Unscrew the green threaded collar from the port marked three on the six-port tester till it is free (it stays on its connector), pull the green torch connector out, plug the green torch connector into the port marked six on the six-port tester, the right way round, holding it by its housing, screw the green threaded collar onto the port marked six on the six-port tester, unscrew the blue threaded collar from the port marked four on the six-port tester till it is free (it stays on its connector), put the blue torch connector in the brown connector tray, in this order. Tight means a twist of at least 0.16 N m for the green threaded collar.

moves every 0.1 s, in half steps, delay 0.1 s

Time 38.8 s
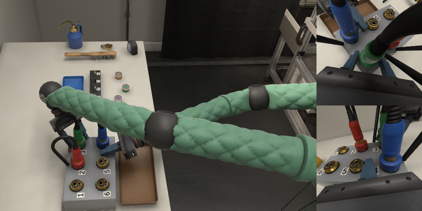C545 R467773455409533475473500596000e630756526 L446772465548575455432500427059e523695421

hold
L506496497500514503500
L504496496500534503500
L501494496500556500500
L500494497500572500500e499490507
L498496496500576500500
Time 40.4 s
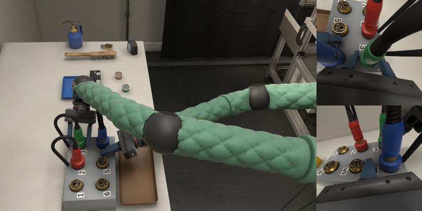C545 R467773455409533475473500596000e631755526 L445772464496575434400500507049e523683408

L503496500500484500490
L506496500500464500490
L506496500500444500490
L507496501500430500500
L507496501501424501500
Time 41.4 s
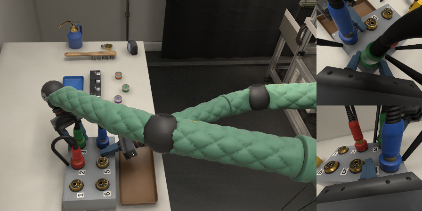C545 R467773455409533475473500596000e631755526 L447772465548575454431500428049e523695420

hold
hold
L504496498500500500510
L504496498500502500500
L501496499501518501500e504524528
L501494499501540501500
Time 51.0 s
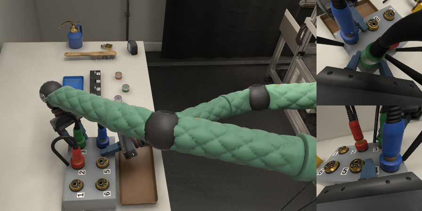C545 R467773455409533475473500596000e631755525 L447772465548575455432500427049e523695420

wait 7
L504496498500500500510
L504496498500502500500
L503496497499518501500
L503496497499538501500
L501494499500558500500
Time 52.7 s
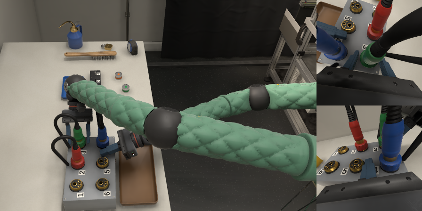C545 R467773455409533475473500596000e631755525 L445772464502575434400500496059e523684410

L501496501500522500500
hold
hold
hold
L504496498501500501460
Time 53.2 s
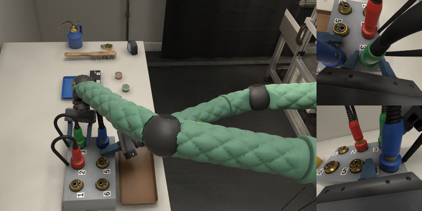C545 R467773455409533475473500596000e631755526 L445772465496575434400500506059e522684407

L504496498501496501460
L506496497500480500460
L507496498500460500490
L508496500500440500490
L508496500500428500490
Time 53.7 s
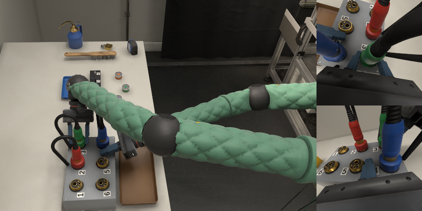C545 R467773455409533475473500596000e631755526 L446772464513576436402500479049e522688411

L508496500500424500500
L508496500500428500500
L508496500500446500500
Re491490486 L507496498500464500500e505538556
L507496498500474500500e507516566
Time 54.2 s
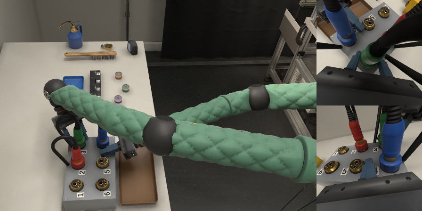C545 R467773455409533475473500596000e631755526 L447772465545576453428500431049e522696418

hold
L504496498
hold
hold
L504496498500500500510
L506496497500502500500
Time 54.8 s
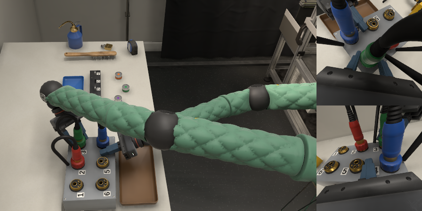C545 R467773455409533475473500596000e631756526 L447772465548576455431500427049e523694420

L503496497500520500500
L503496497500540500500
L501494499500558500500
L498494496500572500500
L498496496499574501500e501488487
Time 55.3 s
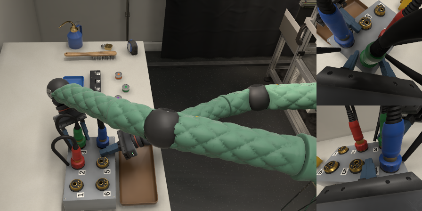C545 R467773455409533475473500596000e631756526 L446772465530576442411500454059e523687417

L500496497499572501500e497496476
L499496499500560500500
L500496500500544500500e498510487
L501494501500522500500
hold
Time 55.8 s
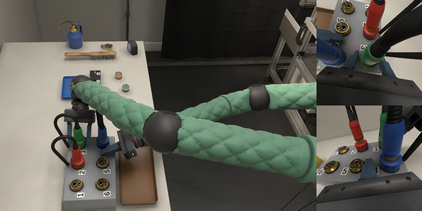C545 R467773455409533475473500596000e631755525 L445772464496575434400500506059e523683407

hold
hold
L504496498500500500460
L504494498501500501460
L503494500501500501460
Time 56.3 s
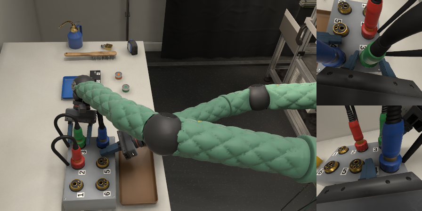C545 R467773455409533475473500596000e631755525 L445772464495575434400500507050e523683407

L503494500500500500490
L503494500500500500490
L504494498500486500490
L506494500500468500500
L506494500500448500500
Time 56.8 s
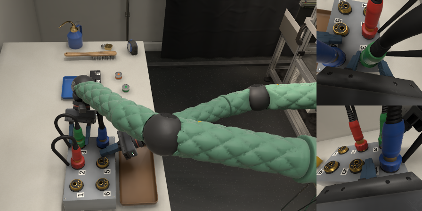C545 R467773455409533475473500596000e631755526 L445772464500576435400500500049e523685409

L507494501500432500500
L507494501500426500500
L507494501500426500500
L507494501500436500500
Re491490486 L507494498500452500500e505546556
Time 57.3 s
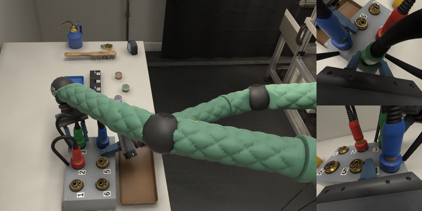C545 R467773455409533475473500596000e631756526 L447772465539575447419500441049e522695417

R504504498 L506494500500470500500e510520563
L504494498500486500500
R504504498
L504494498
hold
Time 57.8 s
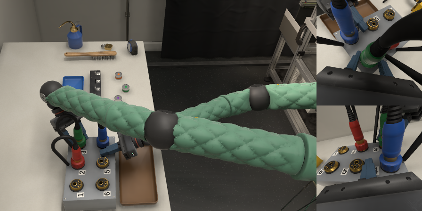C545 R467773455409533475473500596000e631755525 L447772465548575455431500427049e523694420

L504494498500500500510
hold
L504494498500508500500
L503496497500528500500
L501496496500548500500
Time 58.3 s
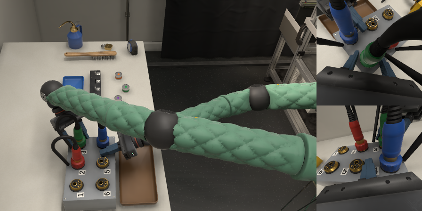C545 R467773455409533475473500596000e631755525 L446772465543575451425500434059e523692420

L501496496499564501500
L500494497501574501500
L498494496500574500500e498496482
L499494499500568500500
L499498499500552500500e499506483
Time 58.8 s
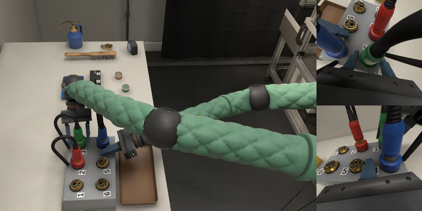C545 R467773455409533475473500596000e631756525 L446772464506575435400500492059e523684411

R503504500 L501496501500534500500e498514493
L503496500500516500500
hold
hold
hold
L503496500499500501460
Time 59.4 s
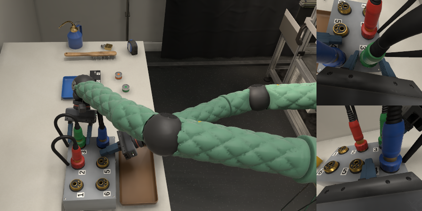C545 R467773455409533475473500596000e631755525 L445772464495576435400500507059e523683407

L501498499499496501460
L504498498500480500460
L507496498500460500460
L507496501501440501490
L507496501501426501490
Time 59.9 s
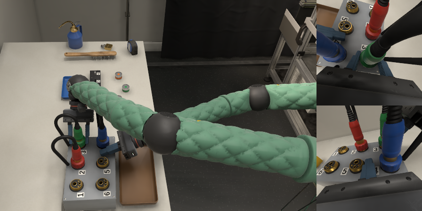C545 R467773455409533475473500596000e631755525 L446772464513575436402500480049e522688412

L507496501500424500490
L507496501501428501500
L507496501501444501500
Re491490486 L506496500500458500500e506534562
L504496498500478500500e507516566
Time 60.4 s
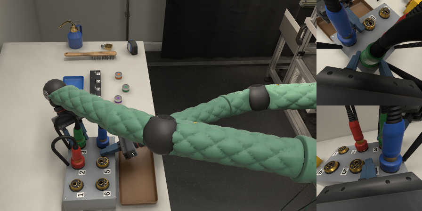C545 R467773455409533475473500596000e631756525 L447772465546575453429500430049e523695419

L503496500
L503496500500498500500
hold
L504496498500500500500
hold
hold
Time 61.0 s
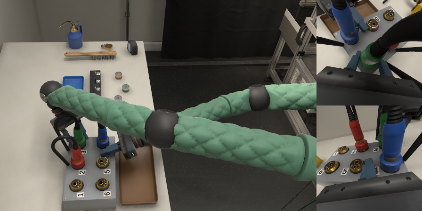C545 R467773455409533475473500596000e631756525 L447772465548575455431500427049e523694421

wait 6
L504496498500500500510
L504496498501504501500
L501496499501520501500
L500496497500540500500
L500494497499560501500
L501494496499572501500e500486500
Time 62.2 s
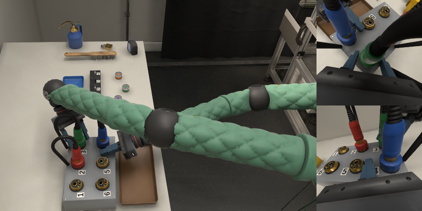C545 R467773455409533475473500596000e631756525 L446772465537576446418500443059e523689419

L500494497500576500500e501490482
L498496496500570500500e497502473
L499496499500560500500e496508478
L500496500500542500500
L501494501500524500500
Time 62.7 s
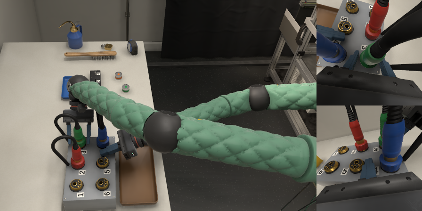C545 R467773455409533475473500596000e631756525 L445772464499575434400500502059e523683408

hold
hold
hold
L501496499500500500460
L501496499500496500460
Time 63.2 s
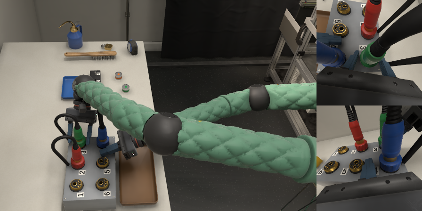C545 R467773455409533475473500596000e631756525 L445772464494575435400500508059e523683407

L506496500500480500460
L506496500499460501490
L506496500500438503490
L507496501501426501490
L507496501501422501500
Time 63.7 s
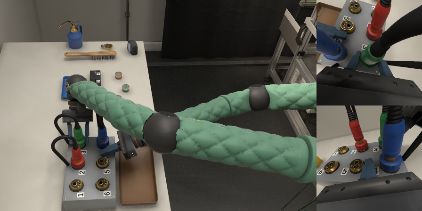C545 R467773455409533475473500596000e631756525 L446772464517575436403500474049e523690414

L507496501499426501500
L507496501500442500500
Re491492486 L506496500500458500500e505536556
L504494498500474500500e510518560
L504492498
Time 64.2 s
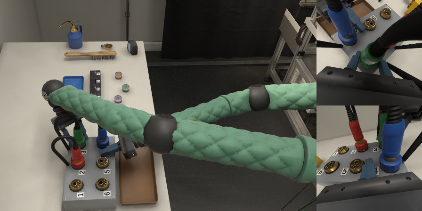C545 R467773455409533475473500596000e631756525 L447772465548575454430500428049e523695421

L504490498
L504490498
L504488498
hold
L504494498
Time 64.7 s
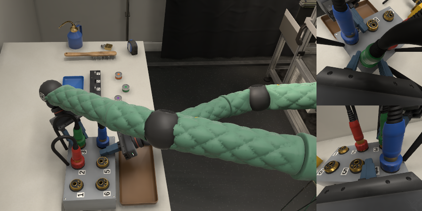C545 R467773455409533475473500596000e631755525 L447770465548575455432500427049e523693421

hold
L504496498500500500510
hold
hold
hold
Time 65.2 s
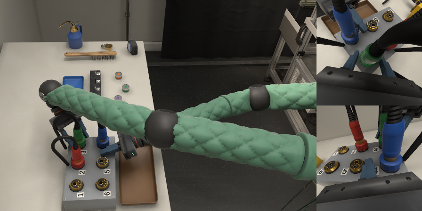C545 R467773455409533475473500596000e631755525 L446770465548575455432500427059e523694421

hold
L504494498500512503500
R504508501 L503494500500530503500
L501494499500546500500
R504508501 L500496497500556500500
L500494497499560501500
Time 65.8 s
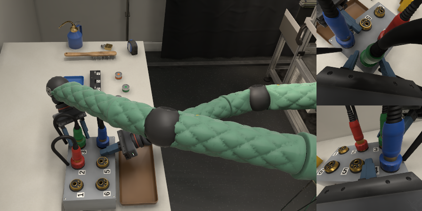C545 R467773455409533475473500596000e631756525 L446770465531576443412500452059e523688419

L500492497497560500500
R503508500 L500480497496558499500e500492494
L500464497491550498500e498500493
L501456496490532499500
L503456497490512499500
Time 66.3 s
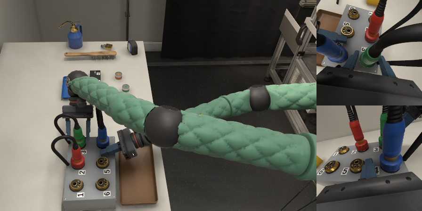C545 R467773455409533475473500596000e631756525 L445765464502572430400500496059e523680412

L504468498493502499500
hold
hold
hold
L504496498499500501460
L503496500499500501460
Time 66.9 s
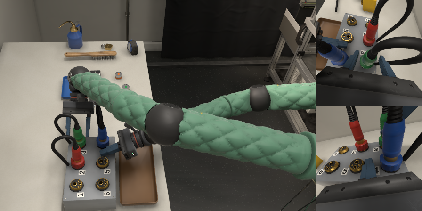C545 R467773455409533475473500596000e631756525 L445761464502570428400500497059e523679412

L503494500500500500460
L501494499500498500460
hold
hold
L501492499
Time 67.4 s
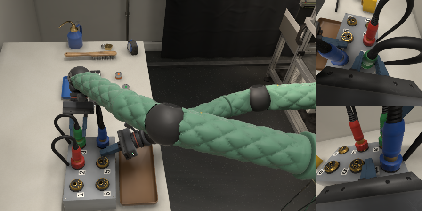C545 R467773455409533475473500596000e631756525 L445761464502569428400500497034e523679412

L501490499
L501486499
L501482499
L503478500
L503474500
L503470500499500501500
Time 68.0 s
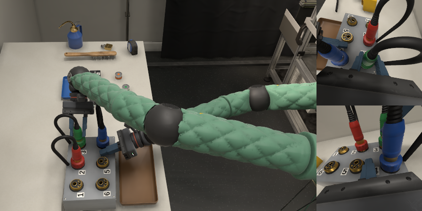C545 R467773455409533475473500596000e631756525 L445761464502570428400500497034e523678411

L503468500
L503472500
L503468500
L503464500
L504466501
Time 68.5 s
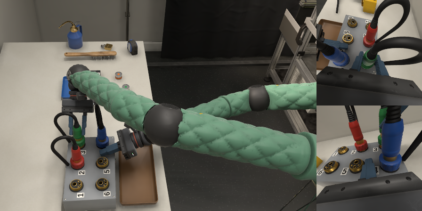C545 R467773455409533475473500596000e631756525 L445756464502570428400500497034e524676410

L503480503
L501486501
L500488500
hold
hold
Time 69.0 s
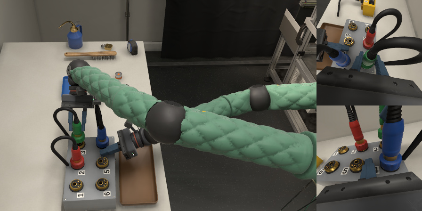C545 R467773455409533475473500596000e631756525 L445753464502569428400500497034e524675411

hold
R522484506500500494500 L506466497
R539458511502500491500 L508436494
R556426516504498490500 L514414488
R572412516504496490500e505444569 L520404481
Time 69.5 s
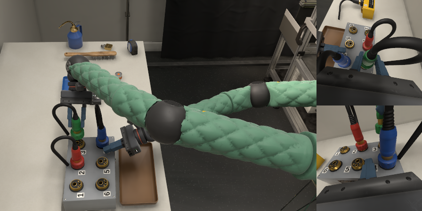C545 R473766457411537475473500596000e633753533 L446743463502569428400500497034e525670407

R580410519505496488500e508440572 L524406471e508470485
R582412520504496487500e510440566 L529414462e509470478
R583418522505496486500e513440563 L534430450e511466464
R585424523505496486500e516442560 L541446440e514464458
R589426524505496486500e518444560 L545464430500498497500e515470448
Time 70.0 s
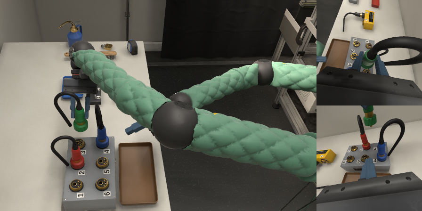C545 R495745462416548474470500595000e639738554 L453723451501569428400499497034e529657390

R592428527506496484500 L552482425e514482440
R592426527506496484500 L552506425e510502436
R590430526504496484500 L549526428e506520440
R582436523505496486500 L544544434e502532448
R569444519504496487500 L540556442e498540455
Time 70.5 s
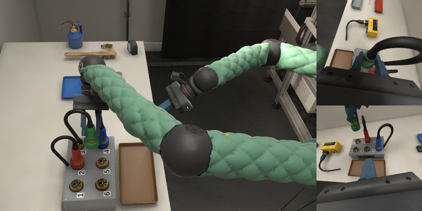C545 R518727469424560474467500594000e647723570 L465727432503570428400500497034e533657368

R552452515502498491500 L534566450e494556459
R537466510503498494500 L531572458e492558471
R520482505 L524574468e489562482
L519572476e487558494
L512556487e487546505
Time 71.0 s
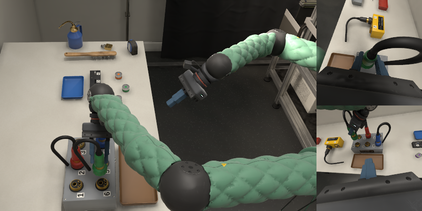C545 R526720471428564474466500594000e650717574 L471747421503569428400501496034e532672355

L508540494e488538510
L506518497e489526515
hold
hold
L506494500
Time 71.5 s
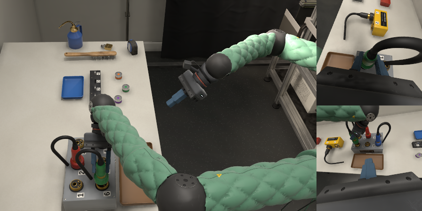C545 R526720471428564474466500594000e650717574 L472753420503569428400501496034e531677354

hold
R503496500
L501496501
R504496501
R504496501 L501494501
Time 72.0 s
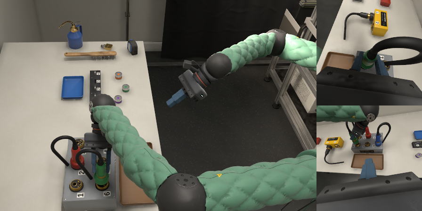C545 R526720471428564474466500594000e650717574 L472753420503569428400501496034e531677354

hold
R503496500
R503496500
hold
L506498500
L507502498501500501500
L507504498
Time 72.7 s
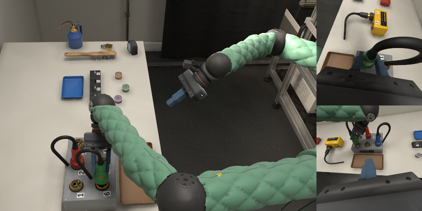C545 R526720471428564474466500594000e650717574 L472754420503570428400501497034e531677354

L504502498
L503504500
L503506500
L503506500
L503506500
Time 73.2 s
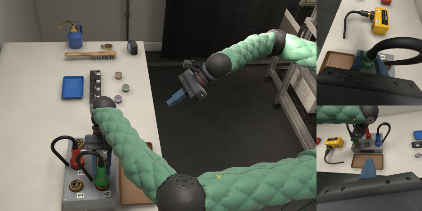C545 R526720471428564474466500594000e650717574 L472756420503570429400500496034e531678354

L503506500
L503506500
L503506500
L503508500
L503510500
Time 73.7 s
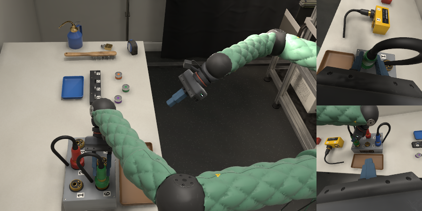C545 R526720471428564474466500594000e650717574 L472758420503570428400500496034e531679355

L503508500
L503510500
L504510498
L504510498
hold
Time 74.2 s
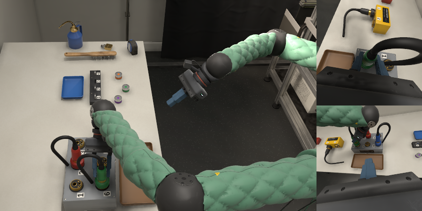C545 R526720471428564474466500594000e650717574 L472760420503569428400500496034e530679356

L503496500500500500500
hold
L503494500501500501500
hold
hold
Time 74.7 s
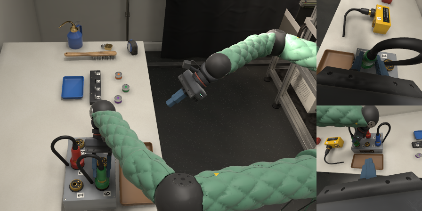C545 R526720471428564474466500594000e650717574 L472760420503569428400501496034e530679355

L503494500
hold
L504498498
L504502498
L503504500
R503498500 L503506500
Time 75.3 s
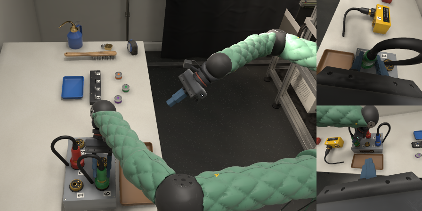C545 R526720471428564474466500594000e650717574 L472760420503569428400500496034e530679355

L501508499
L503510497
hold
hold
hold
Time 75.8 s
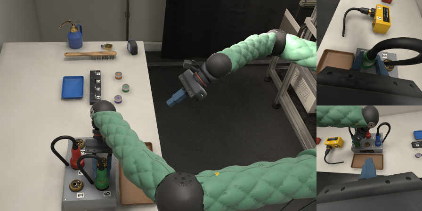C545 R526720471428564474466500594000e650717574 L472761420503569428400500496034e530680356

hold
L504498498
L504492498
L504490498
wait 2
L503492500500500503525
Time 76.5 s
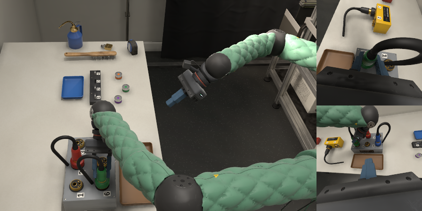C545 R526720471428564474466500594000e650717574 L472761420503570429400500496034e531680354

L501494499499502501500
L500496497499516501500e495510509
L499498499500530500500e498520496
L499500499500544500500
L497498500499554501500e507528474
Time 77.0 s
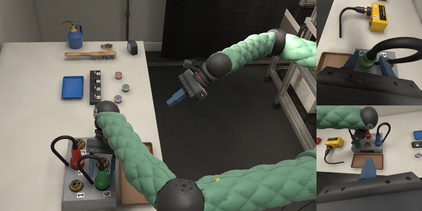C545 R526720471428564474466500594000e650717574 L472761420492570429401500511059e532683350

L499500501499558501500
L500510500499556501500e513538465
L500524503494544503500e505536483
L501538501492530506500e497528500
L502540504493516505500e489524517
